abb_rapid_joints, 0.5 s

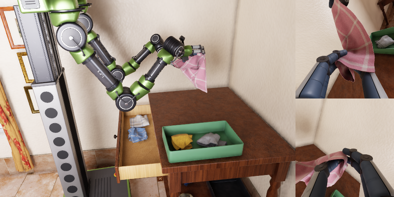R joints -3 24 115 44 -89 37, 712 -81 1233, 95 29 -13, 31 -77 56, 0, tips 0 -4 145, 12 3 147, -12 3 147. L joints 2 20 110 50 -107 5, 656 70 1138, 73 -64 -23, -56 -37 -74, 0, tips 0 0 142, 12 -2 146, -12 -5 149. Torso joints 650. Base. Camera 249 -1213 1542, 12 89 -43, 99 -16 -5
T_ROB_R: MoveAbsJ [-2.7,24.4,115.4,43.6,-89.4,37.2], vmax, fine, tool0;
T_ROB_R: g_MoveTo 0.0;
T_ROB_R: Set_thumb [0.0,-4.2,145.4];
T_ROB_R: Set_index [11.5,3.0,147.3];
T_ROB_R: Set_middle [-11.5,3.2,146.5];
T_ROB_L: MoveAbsJ [2.3,19.9,110.3,50.1,-107.0,4.9], vmax, fine, tool0;
T_ROB_L: g_MoveTo 0.0;
T_ROB_L: Set_thumb [0.0,0.5,142.4];
T_ROB_L: Set_index [11.5,-2.3,146.4];
T_ROB_L: Set_middle [-11.5,-5.3,148.8];
Set_torso [650.3];
Set_base [0.0,0.0,0.0];

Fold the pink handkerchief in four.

T_ROB_R: MoveAbsJ [-2.5,25.2,115.2,43.3,-90.3,37.1], vmax, fine, tool0;
T_ROB_R: Set_thumb [0.0,27.2,123.8];
T_ROB_R: Set_index [11.5,-24.3,130.4];
T_ROB_R: Set_middle [-11.5,-22.6,130.6];
T_ROB_L: MoveAbsJ [1.8,20.2,109.7,49.6,-107.1,5.0], vmax, fine, tool0;
T_ROB_L: g_MoveTo 16.5;
T_ROB_L: Set_thumb [0.0,18.9,146.0];
T_ROB_L: Set_index [11.5,-16.6,146.2];
T_ROB_L: Set_middle [-11.5,-16.1,145.9];
Set_base [0.2,0.1,0.0];
